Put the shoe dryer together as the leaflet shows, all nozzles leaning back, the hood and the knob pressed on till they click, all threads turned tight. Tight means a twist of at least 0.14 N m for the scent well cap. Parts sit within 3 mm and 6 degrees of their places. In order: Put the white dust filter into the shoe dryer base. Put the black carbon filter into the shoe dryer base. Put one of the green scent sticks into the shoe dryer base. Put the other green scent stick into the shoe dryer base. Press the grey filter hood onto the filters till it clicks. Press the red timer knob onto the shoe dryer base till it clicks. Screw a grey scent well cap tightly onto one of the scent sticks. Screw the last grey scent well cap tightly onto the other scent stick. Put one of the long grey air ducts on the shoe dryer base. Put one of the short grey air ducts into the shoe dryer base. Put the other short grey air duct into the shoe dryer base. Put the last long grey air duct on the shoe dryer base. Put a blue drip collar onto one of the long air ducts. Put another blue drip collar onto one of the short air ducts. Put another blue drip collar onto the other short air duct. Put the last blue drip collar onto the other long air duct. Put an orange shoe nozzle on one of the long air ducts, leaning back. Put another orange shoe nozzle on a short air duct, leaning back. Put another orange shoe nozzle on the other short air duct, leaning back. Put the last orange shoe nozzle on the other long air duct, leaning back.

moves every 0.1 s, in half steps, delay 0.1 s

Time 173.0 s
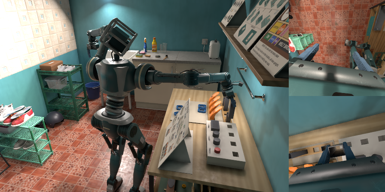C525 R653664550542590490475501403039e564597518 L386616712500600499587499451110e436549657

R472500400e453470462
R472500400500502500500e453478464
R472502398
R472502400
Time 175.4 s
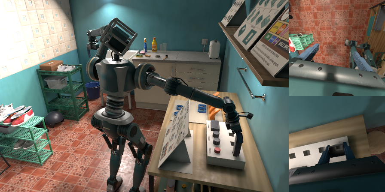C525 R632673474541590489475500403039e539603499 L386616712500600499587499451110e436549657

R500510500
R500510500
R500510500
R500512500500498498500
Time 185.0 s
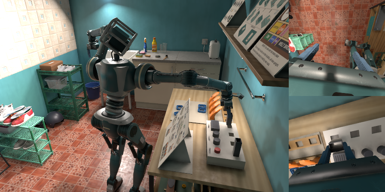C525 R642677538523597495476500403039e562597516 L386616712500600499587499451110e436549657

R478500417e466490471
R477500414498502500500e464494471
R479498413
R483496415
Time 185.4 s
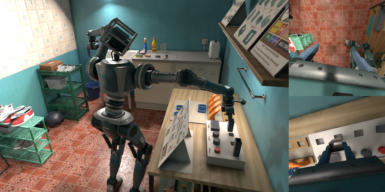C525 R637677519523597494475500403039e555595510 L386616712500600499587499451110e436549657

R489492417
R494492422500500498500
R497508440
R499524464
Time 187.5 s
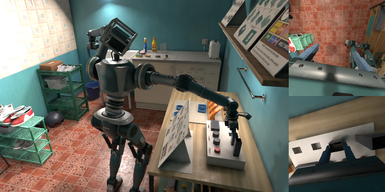C525 R635686498522597494475500403039e554602508 L386616712500600499587499451110e436549657

R500510500
R500510500
R500512500
R500512500
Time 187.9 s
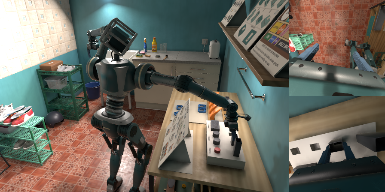C525 R635689498523597494475500403039e555603508 L386616712500600499587499451110e436549657

R500510500
R500510500
R500510500
R500508500
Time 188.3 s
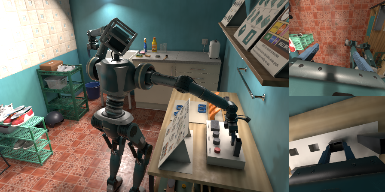C525 R635691498523597494475500403039e556604509 L386616712500600499587499451110e436549657

hold
hold
R500502500
hold
hold
hold
R500500500
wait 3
R500500500500500500510
R500500500500500500509
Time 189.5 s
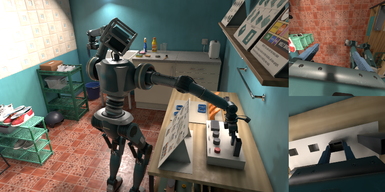C525 R635691498523597494475500403039e556604509 L386616712500600499587499451110e436549657

hold
hold
hold
R500492500
R500480500
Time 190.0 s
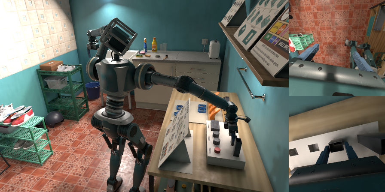C525 R635691498523597494475500403048e556604509 L386616712500600499587499451110e436549657

R500462500
R500444500
R500426504
R503412510
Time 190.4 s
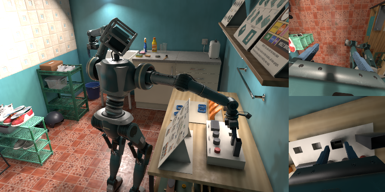C525 R635683498523597494475500403048e554600508 L386616712500600499587499451110e436549657

R511422535e488472501
R517448567500500498503
R525476586
R526492596498500498500
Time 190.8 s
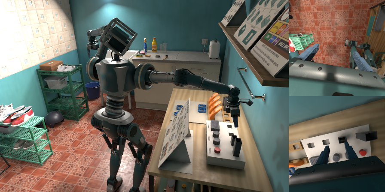C525 R637667506524597494475500403050e552593508 L385616712500600499587499451110e436549657

R526500598498498496500
R526500598500498496500
R528500600500500496500e532516526
R528500598500500496500
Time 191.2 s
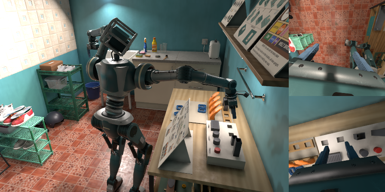C525 R644666530526596493475500403051e560593516 L386616712500600499587499451110e436549657

R528500596500500496503
R526500598500500496500
R526500598500498496500
R528500598500498496500
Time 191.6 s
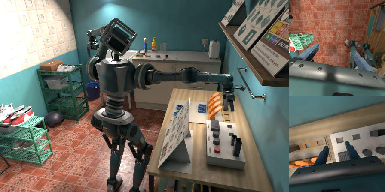C525 R649666552529596493475500403054e569600524 L386616712500600499587499451110e436549657

R528498598500500496500
R526498598500500496500
R526500596500500496500
R527500594500500496500
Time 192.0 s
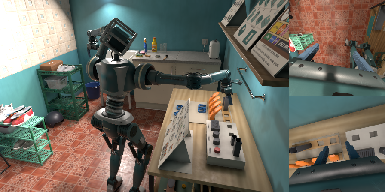C525 R654666572531595493475500403054e576610533 L386616712500600499587499451110e436549657

R525498586500498496500e526548578
R520498573500498496503e520530571
R514498551500500496500e514516553
R509502533e507512536
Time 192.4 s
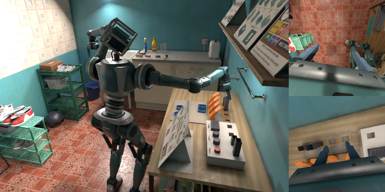C525 R660666592533594493476501403054e582623552 L386616712500600499587499451110e436549657

R505500518500500498500
R502500506500500498503
hold
hold
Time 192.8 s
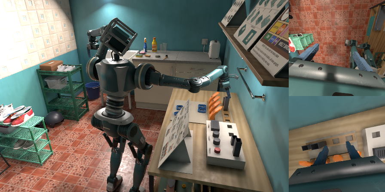C525 R661666595534594492476501403057e582624554 L386616712500600499587499451110e436549657

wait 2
B501500500
B508502500
B521506500
B535510499
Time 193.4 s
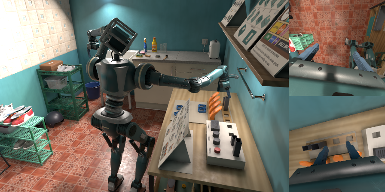C525 R661666596534594492476501403057e583624556 L386616712500600500587499451110e436549658

B546512499
B553514499
B556515499
B557515498
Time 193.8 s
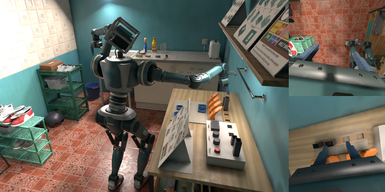C525 R666666615534594492475501403057e587624574 L391616732500600499587499451110e441549677

B552514499
B545512499
B535510499
B522506499
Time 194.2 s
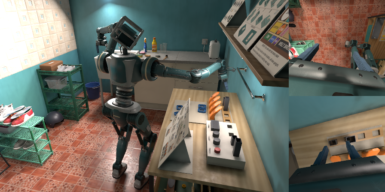C525 R672666638534594492475500403057e593624597 L398616756500600499587499451110e448549701

hold
hold
hold
hold
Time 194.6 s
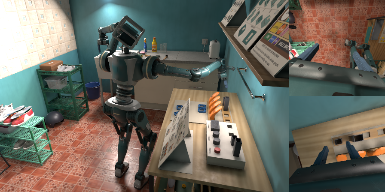C525 R673666643534594492475501403057e595624603 L399616761500600499587499450110e449549707

hold
hold
hold
hold
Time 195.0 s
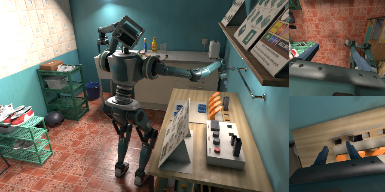C525 R673666642534594492475501403057e595624602 L399616761500600499587499450110e449549706

hold
R502518500
R502538502
R504564504
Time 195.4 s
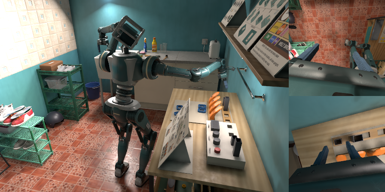C525 R673668642534594492475501403057e594625603 L399616761500600499587499450110e449549706

R504580504
R502574502
R502560500
R500540500500500500500
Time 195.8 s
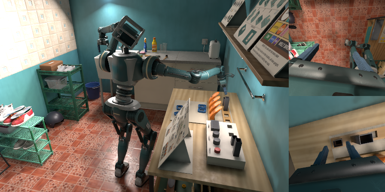C525 R674683643534594492475500403057e594629604 L399616761500600499587499450110e449549706

R500524500
hold
hold
hold
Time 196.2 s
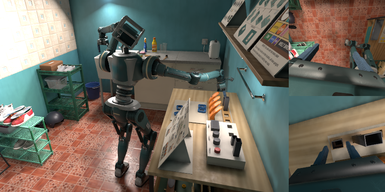C525 R674689643533594492475500403057e594631605 L399616761500600499587499450110e449549706

R500500500
R500502500
R500512500
R500522500
R500530500
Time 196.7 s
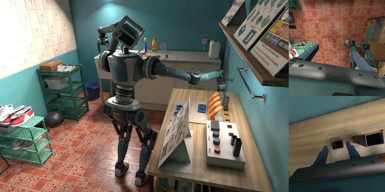C525 R674691643534594492475501403057e594632606 L399616761500600499587499450110e449549706

R500534500498500500500
R500526500
R498516500
hold
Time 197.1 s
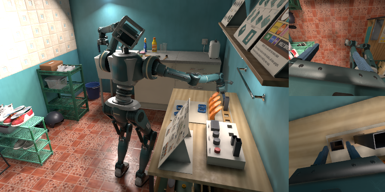C525 R674697643533594491475500403057e593634607 L399616761500600499587499450110e449549706

R500502500
hold
R500500500500500500460
R500500500500500500460
R500500500500500500460
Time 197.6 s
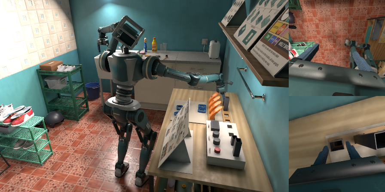C525 R674697643534594491475500403052e593634607 L399616761500600499587499450110e449549706

R500500500500500500460
R500500500500500500460
hold
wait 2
R500484500
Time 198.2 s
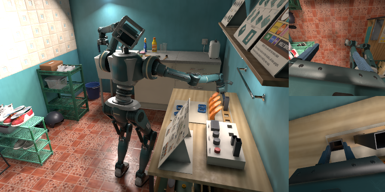C525 R674697643533594491475500403039e593634607 L399616761500600499587499450110e449549706

R500466500
R500446500
R500432500
R500414498
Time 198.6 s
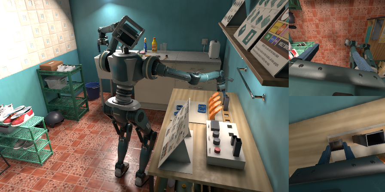C525 R674686643534594491475500403039e594630605 L399616761500600499587499450110e449549706

R498402498
R497400488
R492408475
R483430447
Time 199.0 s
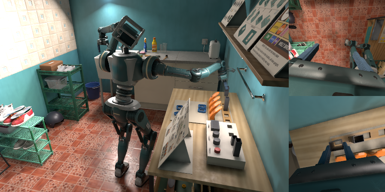C525 R673665640534594491475500403039e594623601 L399616761500600499587499450110e449549706

R477454420
R474484406500500502500
R472504402
R470514404
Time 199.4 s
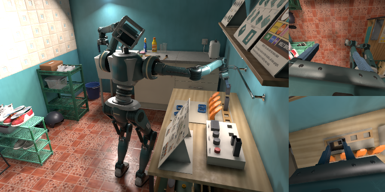C525 R669659623534594491475500403039e590615586 L399616761500600499587499450110e449549706

R469516402
R469514400502502502500
R471514400e454450454
R471514400e454464458
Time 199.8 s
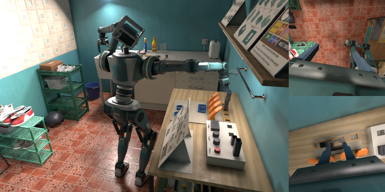C525 R661663599533594492475500403039e578596569 L399616761500600499587499450110e449549706

R471516400
R471514400
R472514402
R472514402500502500500
